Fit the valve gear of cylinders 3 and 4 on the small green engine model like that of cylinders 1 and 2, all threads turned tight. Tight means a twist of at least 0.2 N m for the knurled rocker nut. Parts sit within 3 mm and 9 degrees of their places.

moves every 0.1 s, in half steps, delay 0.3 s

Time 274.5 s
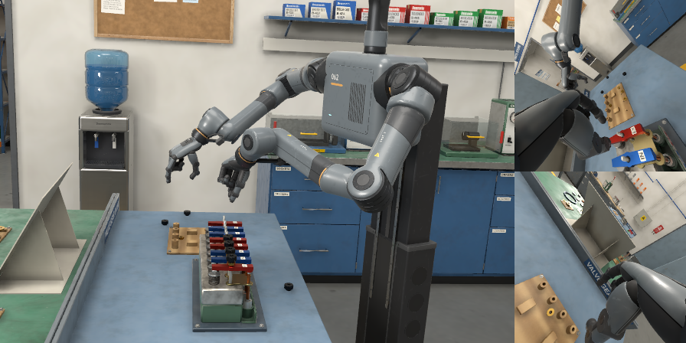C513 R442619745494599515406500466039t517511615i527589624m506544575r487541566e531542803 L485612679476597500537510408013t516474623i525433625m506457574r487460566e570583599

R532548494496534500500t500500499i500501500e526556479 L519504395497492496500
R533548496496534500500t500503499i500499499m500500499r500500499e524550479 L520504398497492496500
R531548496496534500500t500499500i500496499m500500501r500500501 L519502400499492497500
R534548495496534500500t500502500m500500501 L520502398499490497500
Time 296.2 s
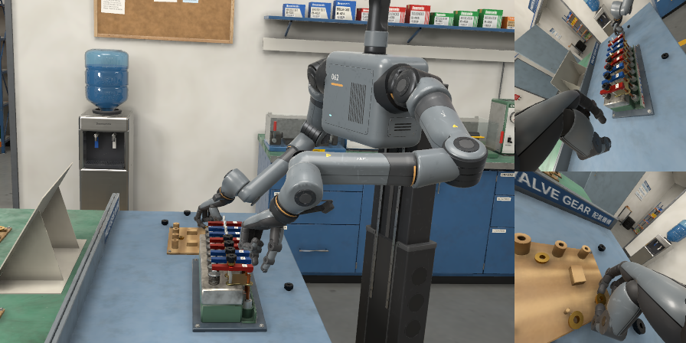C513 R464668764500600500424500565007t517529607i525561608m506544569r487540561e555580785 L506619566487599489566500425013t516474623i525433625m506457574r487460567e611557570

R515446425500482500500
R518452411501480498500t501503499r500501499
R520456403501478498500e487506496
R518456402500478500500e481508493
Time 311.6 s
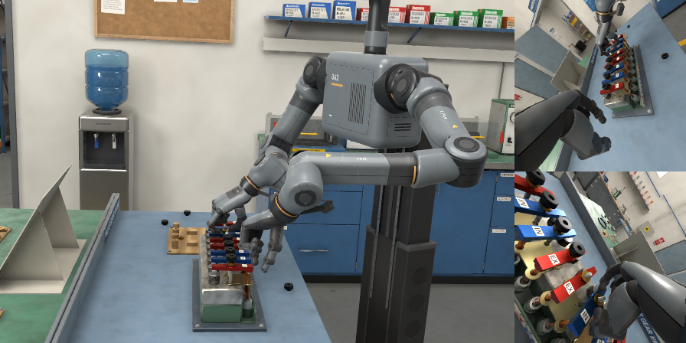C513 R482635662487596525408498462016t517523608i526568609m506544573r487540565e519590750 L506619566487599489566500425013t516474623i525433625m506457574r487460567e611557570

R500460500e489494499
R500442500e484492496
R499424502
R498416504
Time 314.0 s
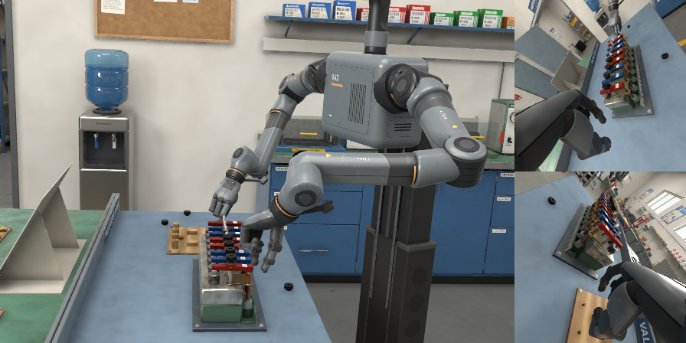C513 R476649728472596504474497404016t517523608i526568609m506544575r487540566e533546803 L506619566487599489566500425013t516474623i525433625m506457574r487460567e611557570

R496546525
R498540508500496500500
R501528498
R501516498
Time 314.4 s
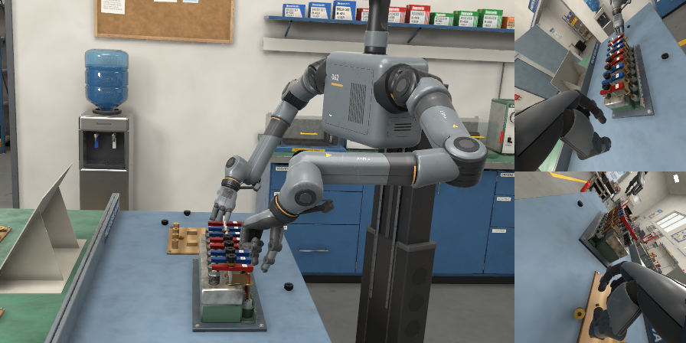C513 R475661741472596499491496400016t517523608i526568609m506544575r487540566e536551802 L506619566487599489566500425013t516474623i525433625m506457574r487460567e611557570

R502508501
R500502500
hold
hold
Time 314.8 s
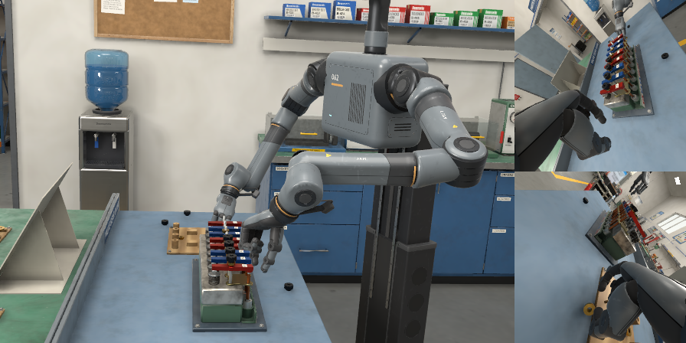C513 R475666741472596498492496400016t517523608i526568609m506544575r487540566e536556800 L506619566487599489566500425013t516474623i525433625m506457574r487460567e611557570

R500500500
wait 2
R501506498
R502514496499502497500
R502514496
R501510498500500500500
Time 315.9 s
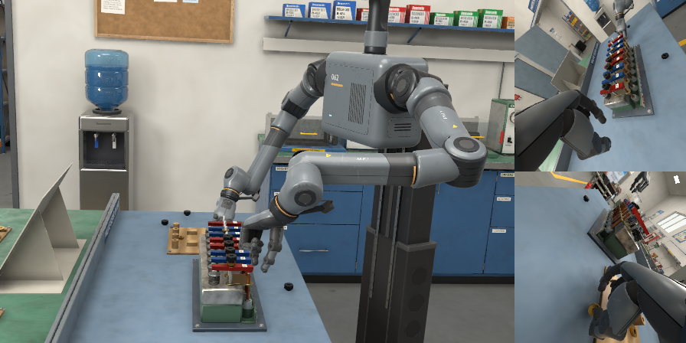C513 R475669740473596498491496400016t517523608i526568609m506544575r487540566e536559799 L506619566487599489566500425013t516474623i525433625m506457574r487460567e611557570

R497498492
R496500494
R499500497
R500498500
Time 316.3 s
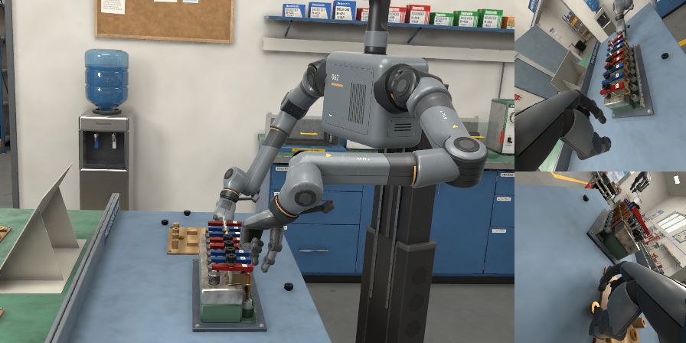C513 R475669739473596498491496400016t517523608i526568609m506544575r487540566e536559798 L506619566487599489566500425013t516474623i525433625m506457574r487460567e611557570

R500496509
R498496517
R497498519
R495500515
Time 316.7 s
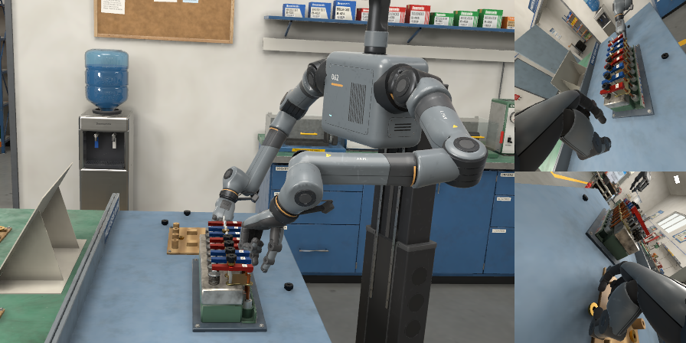C513 R474669738473596498491496400016t517523608i526568609m506544575r487540566e535559798 L506619566487599489566500425013t516474623i525433625m506457574r487460567e611557570

R497500510
hold
hold
hold
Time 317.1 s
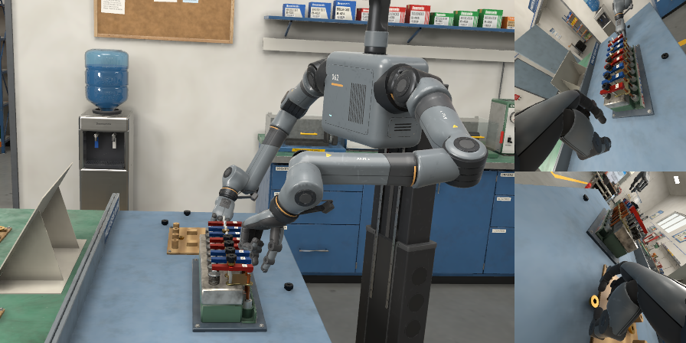C513 R474669742473596498491496400016t517523608i526568609m506544575r487540566e536558799 L506619566487599489566500425013t516474623i525433625m506457574r487460567e611557570

R497504501
R496508500
R496514498
R498518499
R499516502
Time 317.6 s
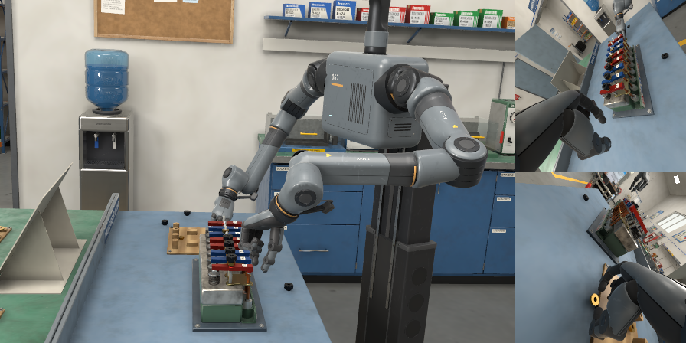C513 R474669742473596498491496400016t517523608i526568609m506544575r487540566e536558799 L506619566487599489566500425013t516474623i525433625m506457574r487460567e611557570

R500510500
hold
hold
Rt500503500i500498501
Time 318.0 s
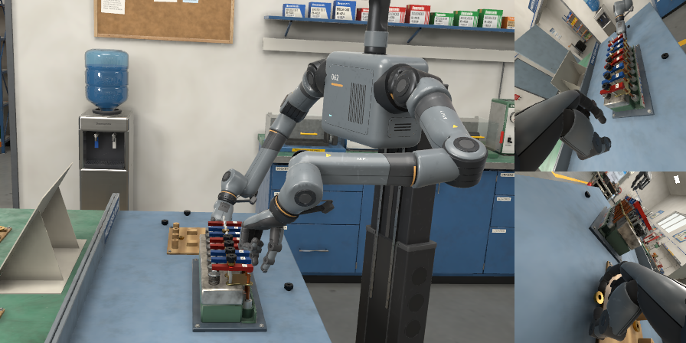C513 R473672742473596498491496400016t517523608i526568609m506544575r487540566e535561797 L506619566487599489566500425013t516474623i525433625m506457574r487460567e611557570

Rt500505500i499496501
hold
R501502503t500503500i499495500
Rt500502500i499495500
Rt500502500i499495500
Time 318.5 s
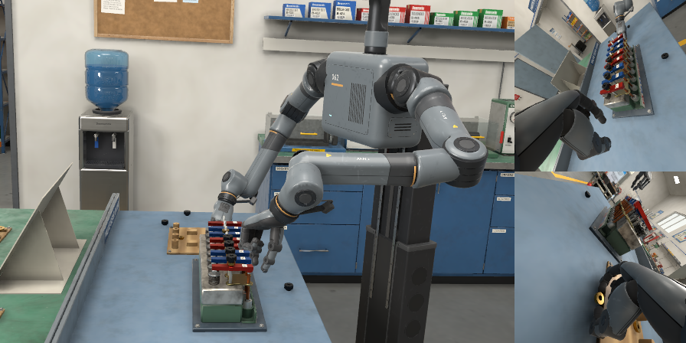C513 R473672742473596498491495400013t517526608i526566609m506544575r487540566e535562797 L506619566487599489566500425013t516474623i525433625m506457574r487460567e611557570

Rt500499499i500499499
Rt501502498i500498498m500500497r500501498
Rr500500497
Rt501504499i500497499m500500497
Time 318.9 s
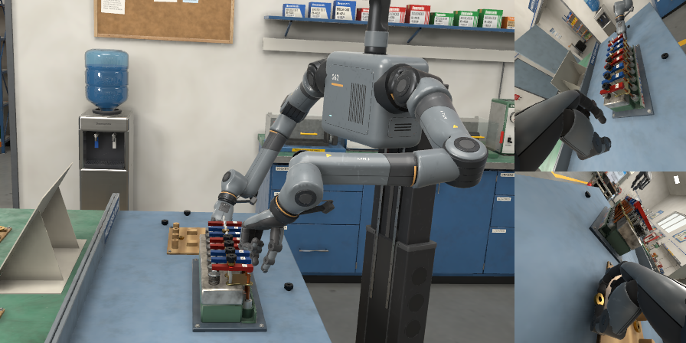C513 R473672742473596498491496400008t517528608i525561609m506544575r487540566e535562797 L506619566487599489566500425013t516474623i525433625m506457574r487460567e611557570

Rm500500497r500500497
Rm500500497r500500497
Rm500500497r500500497
Ri500496499m500500497r500500497
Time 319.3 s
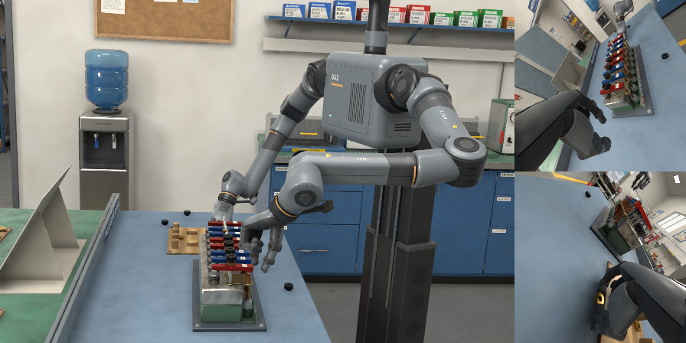C513 R473673742473596498491496400007t517529607i525561608m506544572r487540564e535562797 L506619566487599489566500425013t516474623i525433625m506457574r487460567e611557570

R500498500
R500496500m500500497r500501498
R500494500
R500492500
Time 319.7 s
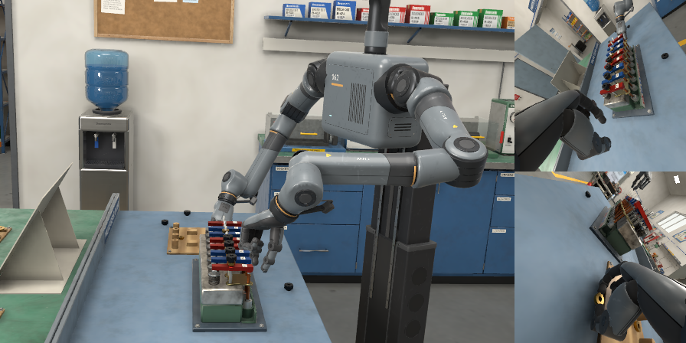C513 R473673742473596498491496400007t517529607i525561608m506544568r487540560e535562797 L506619566487599489566500425013t516474623i525433625m506457574r487460567e611557570

R500490500
R500486500
R500482500
R500482500
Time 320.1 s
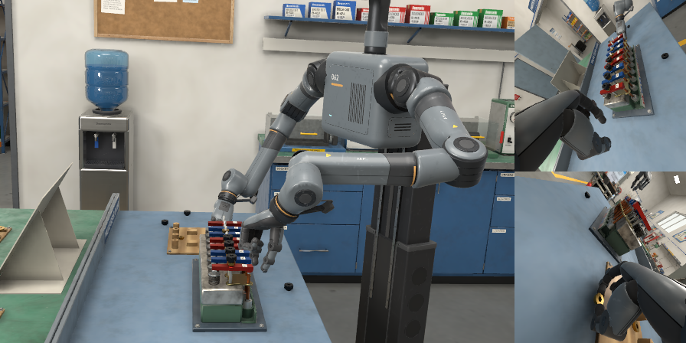C513 R473671742473596498491496400007t517529607i525561609m506544565r487541558e535561798 L506619566487599489566500425013t516474623i525433625m506457574r487460567e611557570

R500490500
hold
hold
R500490500
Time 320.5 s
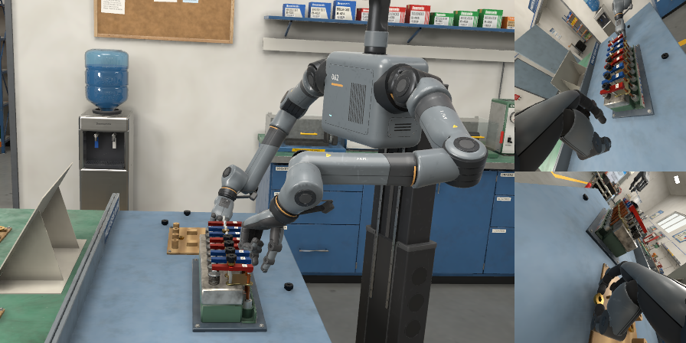C513 R473668742473596498491496400007t517529607i525561609m506544565r487541558e535558799 L506619566487599489566500425013t516474623i525433625m506457574r487460567e611557570

R500476500
R502456492500502500500
R503444481500508500500
R505442460500518500500
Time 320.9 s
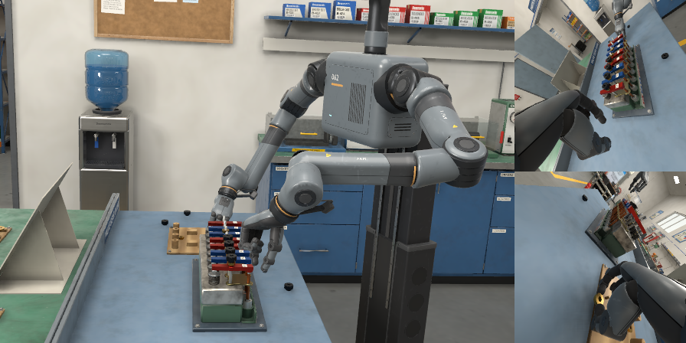C513 R473667742473596498491496400007t517529607i525561609m506544565r487541558e535557799 L506619566487599489566500425013t516474623i525433625m506457574r487460567e611557570

R507448441500526500500
R509452433500530500500
R506454429502532501500
R508456430500530500500
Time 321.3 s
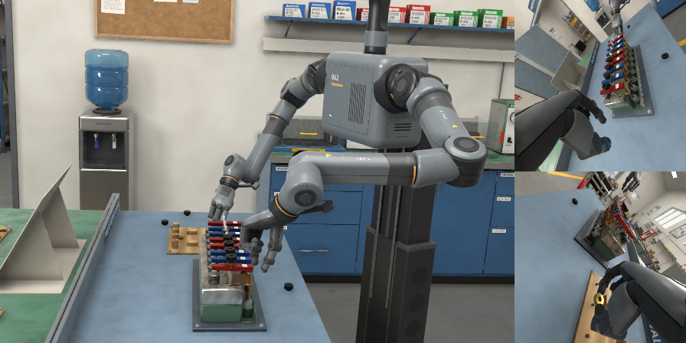C513 R474656738473596500484496401007t517529607i525561609m506544565r487541558e535549803 L506619566487599489566500425013t516474623i525433625m506457574r487460567e611557570

R507454432500530500500e477500493
R507454432500532500500e475512487
R505452431500532500500e481528484
R507454432500530500500e484542479
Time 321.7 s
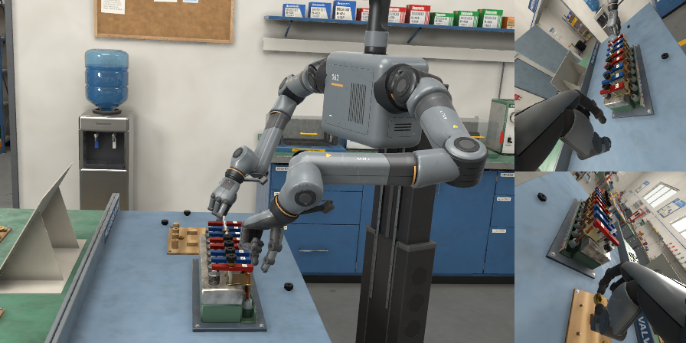C513 R475646723474596507462496408007t517529607i525561609m506544565r487541558e533547803 L506619566487599489566500425013t516474623i525433625m506457574r487460567e611557570

R507454432502530501500e485554472
R506454434502530501500e488566462
R507454432500532500500e487576451
R507454432500532500500
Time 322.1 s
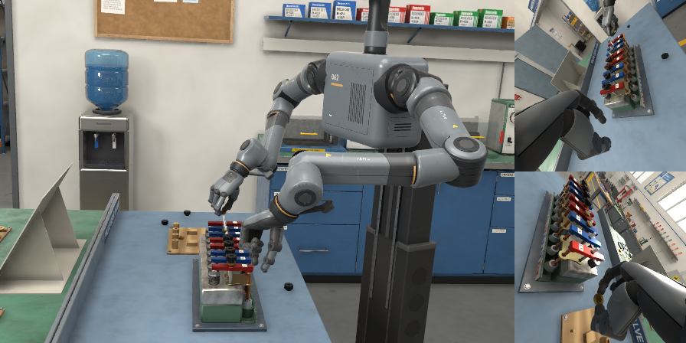C513 R477636708477596513441496419007t517529607i525561609m506544565r487541558e528552799 L506619566487599489566500425013t516474623i525433625m506457574r487460567e611557570

R506454434500532500500
R506454434500530500500
R506454434502530501500
R507462437503532499500
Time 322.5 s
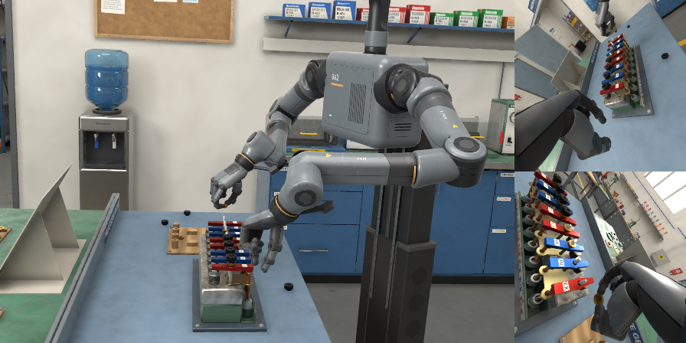C513 R478625694480596518424497435007t517529607i525561609m506544565r487541558e525568789 L506619566487599489566500425013t516474623i525433625m506457574r487460567e611557570

R505476445501530498500
R504512462500518500500e491524442
R503546481e499510479
R502558496e507504499
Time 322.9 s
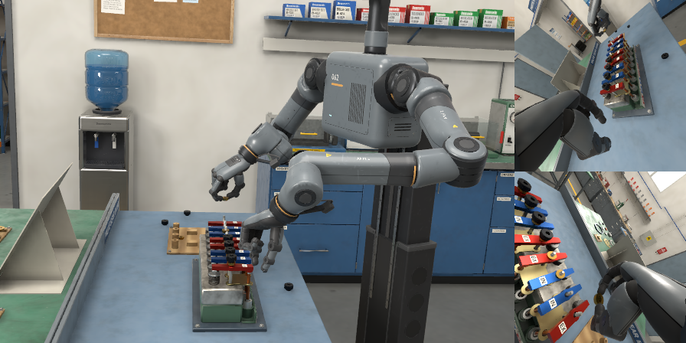C513 R480616679486596522411497455007t517529607i525561609m506544565r487541558e521583769 L506619566487599489566500425013t516474623i525433625m506457574r487460567e611557570

R501548503500500500500e508502502
R499532502
R500520500
hold
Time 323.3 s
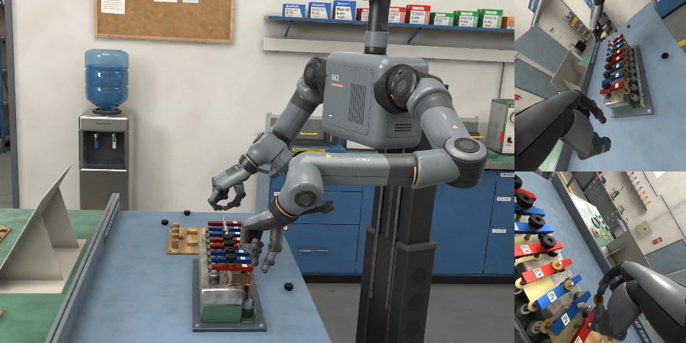C513 R481623674488596524408497462007t517529607i525561609m506544565r487541558e520587761 L506619566487599489566500425013t516474623i525433625m506457574r487460567e611557570

R500504500
hold
hold
hold
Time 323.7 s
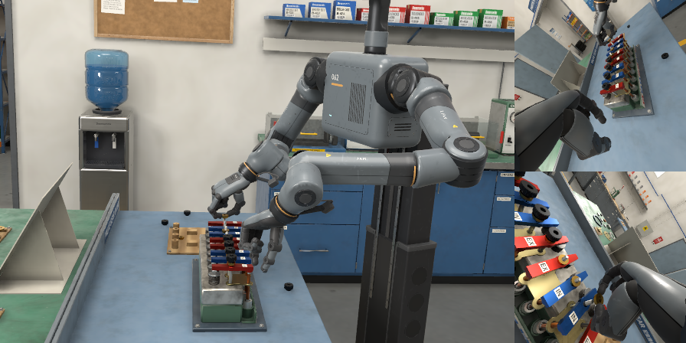C513 R481628674488596524408497462007t517529607i525561609m506544565r487541558e521587762 L506619566487599489566500425013t516474623i525433625m506457574r487460567e611557570

hold
hold
R502504501
R504510502t499502499m500501500r500501499
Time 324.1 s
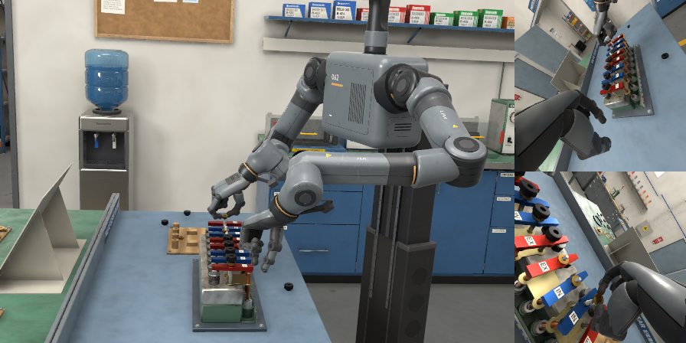C513 R480628674488596524408497462007t517529607i525561609m506544565r487541558e521587762 L506619566487599489566500425013t516474623i525433625m506457574r487460567e611557570

R504512502
R502514501
R500518500
R500520500t501503500i500496499
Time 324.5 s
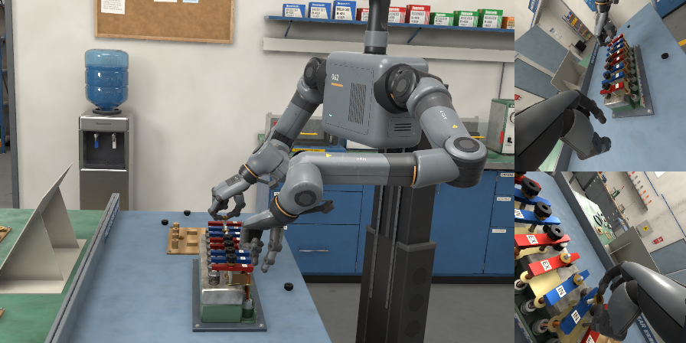C513 R481629674488596524408497462007t517529607i525561609m506544565r487542558e522587762 L506619566487599489566500425013t516474623i525433625m506457574r487460567e611557570

R502520501t502503500r500500501
R502518501t502503500
Ri500496498
R502504501
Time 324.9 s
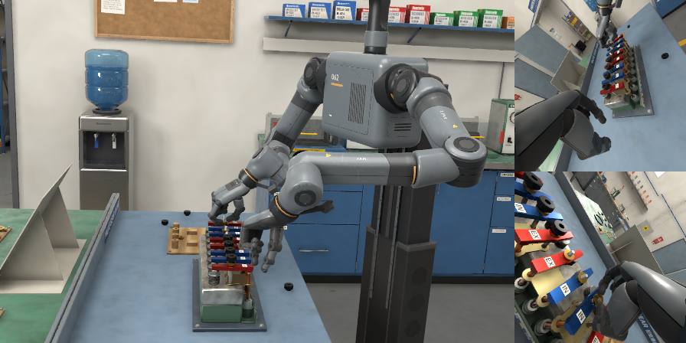C513 R481633674487596524408497462006t516530607i525560608m506545565r487542558e522588762 L506619566487599489566500425013t516474623i525433625m506457574r487460567e611557570

hold
hold
Rt501501500i500498500
Rt501500500i500500501
Rt500499500i500501500
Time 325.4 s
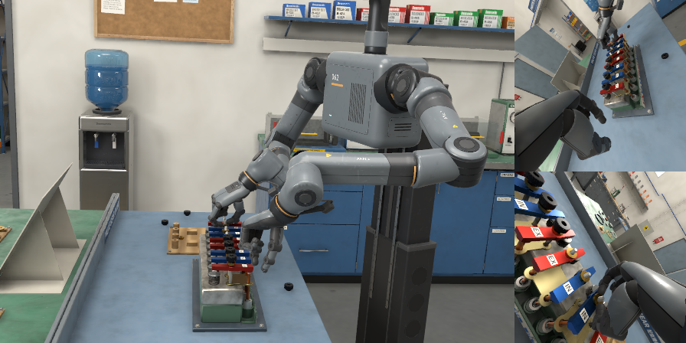C513 R481634674488596524408497462005t516531607i525560608m506545565r487542558e523588762 L506619566487599489566500425013t516474623i525433625m506457574r487460567e611557570

Rt500498500i500502499
Rt500497500i500502499
Rt500496501i500503500
Rt501494501i501507500m500499504r500499503
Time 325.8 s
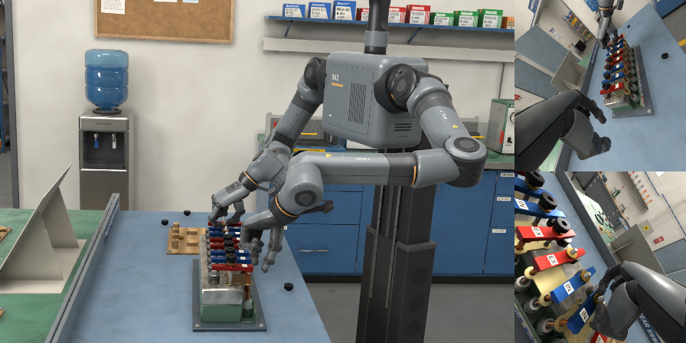C513 R481634674488596524408497462006t516530606i525561609m506545565r487542558e523588762 L506619566487599489566500425013t516474623i525433625m506457574r487460567e611557570

Rt501496500m500500506r500499505
Rt501498500m500500506r500499506
Rm500500505r500499505
R500494500m500499504
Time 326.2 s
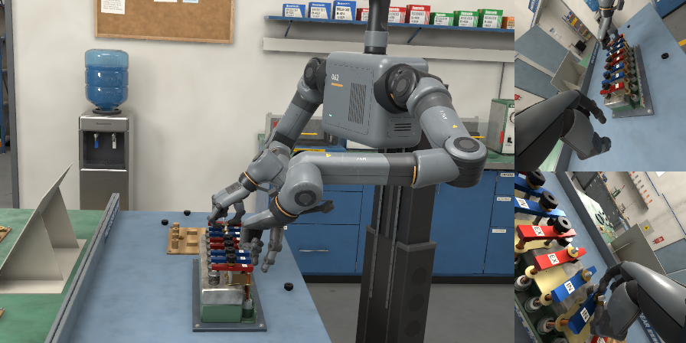C513 R481635674488596524408497462014t516525607i526567609m506544567r487541560e523588762 L506619566487599489566500425013t516474623i525433625m506457574r487460567e611557570

R500484500
R500466500r500500501
R498446499
R487450516502502501500e487488509
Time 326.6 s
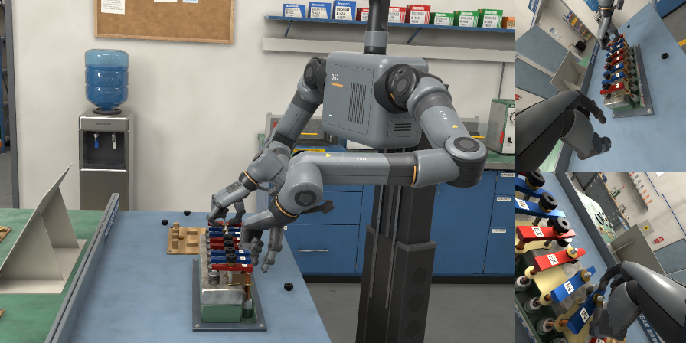C513 R481634674488596524408497462016t517524607i526569609m506544574r487540566e523588762 L506619566487599489566500425013t516474623i525433625m506457574r487460567e611557570

R470476547505506503500e490480533
R453506575507510504500e500474549
R450526587507512504500e506472555
R448536590509512504500
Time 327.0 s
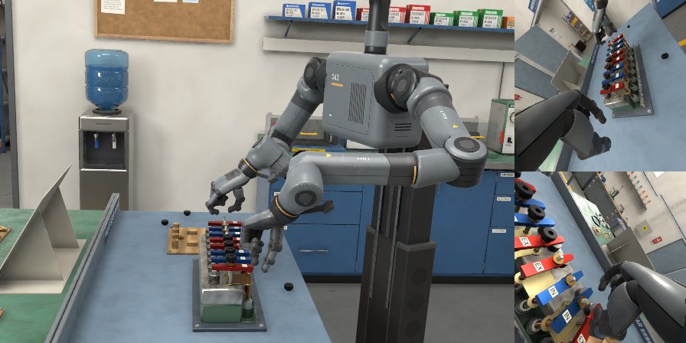C513 R479624677487596525407497463016t517524607i526569609m506543575r487540566e521587763 L506619566487599489566500425013t516474623i525433625m506457574r487460567e611557570

R449538588509512504500
R450536587509512504500
R450536587509512504500e504472538
R450536587509512504500e502472532
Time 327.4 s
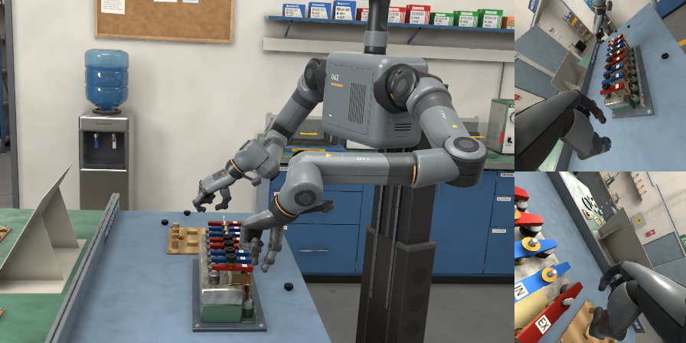C513 R468630696487594532404497471016t517524607i526569609m506543575r487540566e522581774 L506619566487599489566500425013t516474623i525433625m506457574r487460567e611557570

R449536588509510504500e503476526
R448536590509510504500e503480521
R449536588509512504500e499484515
R450538587509512504500e498488508
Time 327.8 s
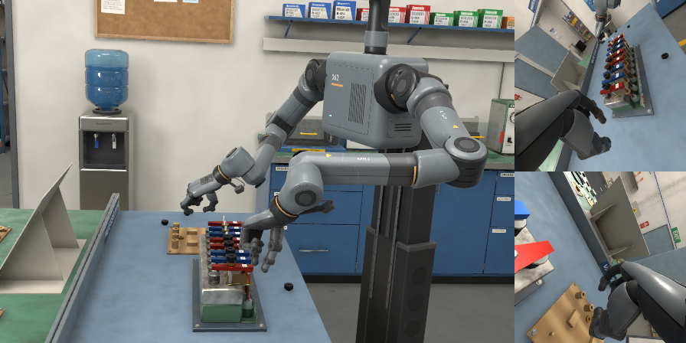C513 R457638715488591539402496479016t517524607i526569609m506543575r487540566e523575782 L506619566487599489566500425013t516474623i525433625m506457574r487460567e611557570

R453542581509512504500e496494503
R461550565507508504500
R477562538504504502500
R493566514
